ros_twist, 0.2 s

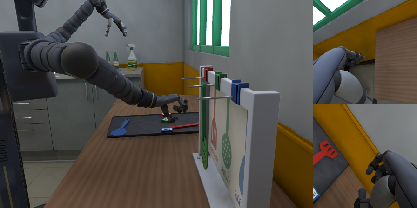R 560 -403 87, 52 -30 -80, 84 3 54, 18, tips 17 23 107, 17 70 107, 6 43 74, -10 40 66, -21 39 59. L 527 308 438, 0 0 -100, -100 0 0, 96, tips 15 12 123, 21 -106 124, 4 -106 125, -13 -107 122, -28 -104 102. Base. Camera 59 -1209 377, 42 87 -24, 90 -44 -3

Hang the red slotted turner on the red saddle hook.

right_twist: {linear: {x: 0.083, y: 0.081, z: -0.035}, angular: {x: -0.65, y: 0.20, z: 0.76}}
right_gripper: {position: 0.018}
right_thumb: {thumb_x: 0.000, thumb_y: 0.000, thumb_z: 0.000}
right_index: {index_x: 0.000, index_y: 0.000, index_z: 0.000}
right_middle: {middle_x: 0.000, middle_y: 0.000, middle_z: 0.000}
right_ring: {ring_x: 0.000, ring_y: 0.000, ring_z: 0.000}
right_little: {little_x: 0.000, little_y: 0.000, little_z: 0.000}
left_twist: {linear: {x: 0.000, y: 0.000, z: 0.000}, angular: {x: 0.00, y: 0.00, z: 0.00}}
left_gripper: {position: 0.096}
left_thumb: {thumb_x: 0.000, thumb_y: 0.000, thumb_z: 0.000}
left_index: {index_x: 0.000, index_y: 0.000, index_z: 0.000}
left_middle: {middle_x: 0.000, middle_y: 0.000, middle_z: 0.000}
left_ring: {ring_x: 0.000, ring_y: 0.000, ring_z: 0.000}
left_little: {little_x: 0.000, little_y: 0.000, little_z: 0.000}
cmd_vel: {linear: {x: 0.000, y: 0.000}, angular: {z: 0.00}}
